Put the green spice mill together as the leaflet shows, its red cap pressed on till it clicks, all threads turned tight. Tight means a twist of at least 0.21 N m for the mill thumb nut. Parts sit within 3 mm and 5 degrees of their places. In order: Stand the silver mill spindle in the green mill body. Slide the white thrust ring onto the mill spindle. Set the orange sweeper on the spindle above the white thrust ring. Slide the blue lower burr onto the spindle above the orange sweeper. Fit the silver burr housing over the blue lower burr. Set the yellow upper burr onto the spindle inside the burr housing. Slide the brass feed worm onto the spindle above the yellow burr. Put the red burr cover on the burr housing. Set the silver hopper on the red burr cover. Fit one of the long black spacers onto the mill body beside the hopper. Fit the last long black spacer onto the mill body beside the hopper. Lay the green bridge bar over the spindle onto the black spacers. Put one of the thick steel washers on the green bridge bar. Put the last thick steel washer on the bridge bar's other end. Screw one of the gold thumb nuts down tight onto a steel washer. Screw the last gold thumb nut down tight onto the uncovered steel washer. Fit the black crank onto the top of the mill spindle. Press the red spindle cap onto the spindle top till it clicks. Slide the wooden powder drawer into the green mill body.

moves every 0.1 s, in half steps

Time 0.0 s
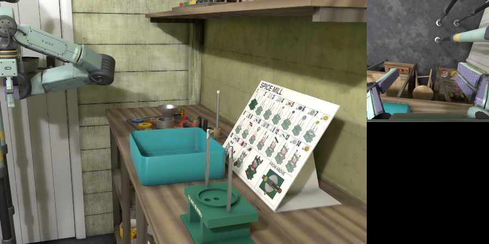C516 R359569545500600500459500591120e422546597

hold
R500494500
R500484500e500484500
R500476500e500476500
R500480500e500478500
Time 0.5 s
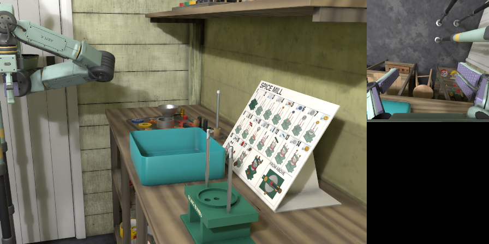C516 R359565545500600500459500591120e422543597

hold
hold
hold
hold
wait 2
R496500503501498504500
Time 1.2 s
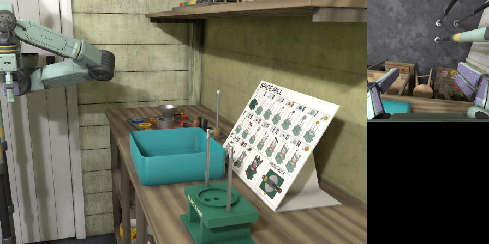C516 R359565545500600500459500591120e422542597

R493500507501498508500e504498516
R489500512502496514500e506492529
R486500516502492518500e507492537
R482498519503490522500e508494543
R477494521502488528500e507492555
